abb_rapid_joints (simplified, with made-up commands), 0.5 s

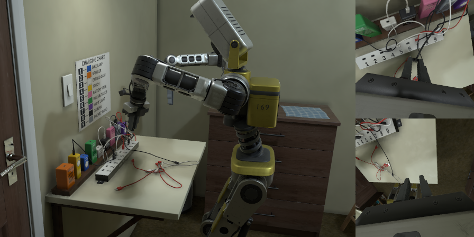R joints 120 75 -120 106 117 -83 26, 377 -313 212, -10 34 -93, 0 -94 -34, 25. L joints 109 9 -117 90 98 -54 47, 483 -34 160, 24 -17 -96, -53 -85 2, 15. Torso joints 426. Base. Camera -22 1434 672, 19 -94 -29, -98 -21 3
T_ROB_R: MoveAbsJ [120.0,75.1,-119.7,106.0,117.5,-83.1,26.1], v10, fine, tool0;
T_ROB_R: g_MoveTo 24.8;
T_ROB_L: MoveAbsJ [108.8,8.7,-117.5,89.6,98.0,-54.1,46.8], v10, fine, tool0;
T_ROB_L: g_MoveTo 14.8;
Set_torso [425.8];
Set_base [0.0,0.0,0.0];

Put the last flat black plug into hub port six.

T_ROB_L: MoveAbsJ [100.0,-3.2,-123.6,67.1,98.9,-56.8,67.3], v200, fine, tool0;
T_ROB_L: g_MoveTo 0.0;
